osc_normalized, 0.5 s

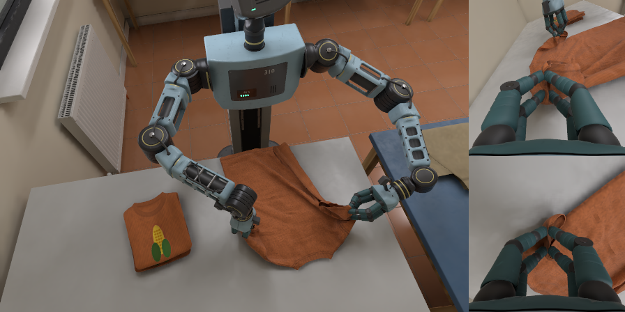R 538 -124 851, -1 0 -100, -86 51 1, 0, tips 19 -6 132, 19 9 132, -19 9 133, -19 -6 132. L 561 219 901, 16 -92 -35, -94 -4 -32, 0, tips 19 2 131, 19 -9 132, -19 -8 133, -19 7 133. Base. Camera 829 -141 1753, -53 2 -84, 14 99 -6

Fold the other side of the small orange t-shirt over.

[0.055, -0.078, 0.016, -0.002, -0.007, -0.492, 1.00, 0.000, 0.000, 0.000, 0.000, 0.000, 0.000, 0.000, 0.000, 0.000, 0.000, 0.000, 0.000, 0.000, 0.000, 0.000, 0.000, 0.000, 0.000, 1.00, 0.000, 0.000, 0.000, 0.000, 0.000, 0.000, 0.000, 0.000, 0.000, 0.000, 0.000, 0.000, 0.000, 0.000, 0.000]
